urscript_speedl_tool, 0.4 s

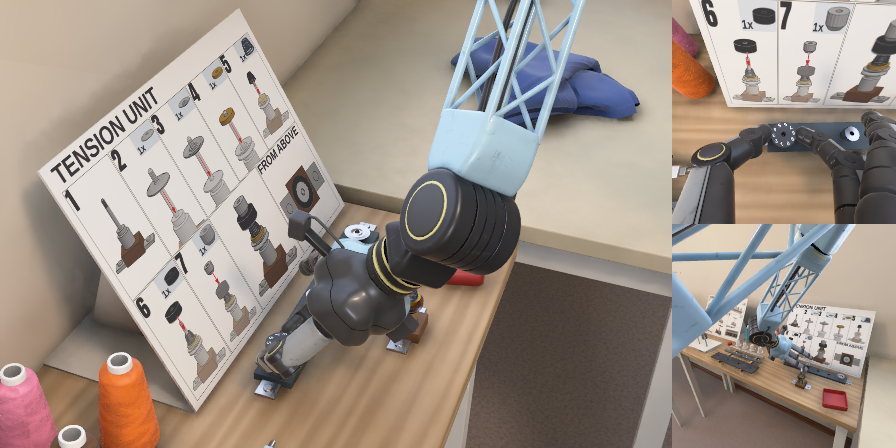R -42 732 815, -59 76 27, 42 0 91, 30, tips 0 -28 176, 30 106 170, 0 25 178, -30 106 170. Camera 778, 1 58 82, 100 -2 0

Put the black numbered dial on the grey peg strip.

speedl(in_tool([-0.011, 0.001, 0.013, 0.00, 0.00, 0.00]), a=5)
rq_move(230)
set_thumb([0.000, -0.003, 0.001])
set_index([0.000, 0.000, 0.000])
set_middle([0.000, 0.007, 0.002])
set_ring([0.000, 0.000, 0.000])
